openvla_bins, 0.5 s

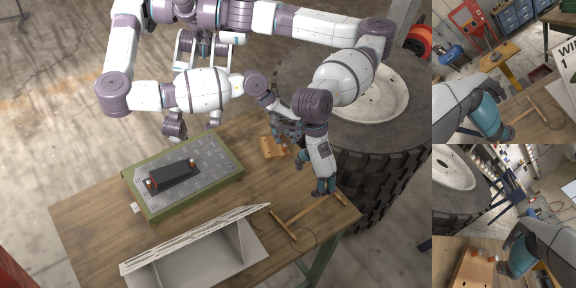R 246 -15 1492, 4 85 53, 99 5 -14, 16, tips 22 33 153, 23 83 154, 9 55 93. L 273 101 1249, -9 49 87, -52 -77 38, 68, tips 22 -13 153, 33 -102 155, 9 -102 154. Base. Camera 1255, 0 -61 -79

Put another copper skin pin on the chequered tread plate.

127 141 146 129 127 127 33 128 128 128 128 128 128 128 128 128 128 128 128 128 128 128 147 128 128 128 128 128 128 128 128 128 128 128 128
